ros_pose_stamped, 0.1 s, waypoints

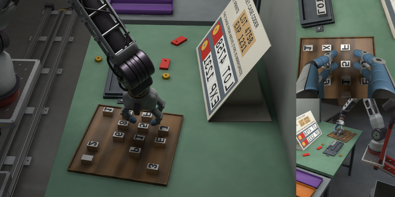R 789 -131 55, 7 41 -91, 99 -15 0, 39, tips 18 -28 146, 18 27 147, -18 28 146, -18 -28 147. Camera 857 -1201 927, -4 80 -60, 100 5 -1
pose: {position: {x: 0.7889, y: -0.1307, z: 0.0548}, orientation: {x: -0.742, y: -0.635, z: -0.164, w: 0.139}}
gripper: {position: 0.0390}
thumb: {thumb_x: 0.0184, thumb_y: -0.0276, thumb_z: 0.1462}
index: {index_x: 0.0184, index_y: 0.0274, index_z: 0.1466}
middle: {middle_x: -0.0184, middle_y: 0.0279, middle_z: 0.1464}
ring: {ring_x: -0.0184, ring_y: -0.0279, ring_z: 0.1466}

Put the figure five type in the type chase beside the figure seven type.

pose: {position: {x: 0.7889, y: -0.1308, z: 0.0541}, orientation: {x: -0.742, y: -0.635, z: -0.164, w: 0.137}}
gripper: {position: 0.0394}
thumb: {thumb_x: 0.0184, thumb_y: -0.0280, thumb_z: 0.1461}
index: {index_x: 0.0184, index_y: 0.0276, index_z: 0.1460}
middle: {middle_x: -0.0184, middle_y: 0.0292, middle_z: 0.1464}
ring: {ring_x: -0.0184, ring_y: -0.0275, ring_z: 0.1465}
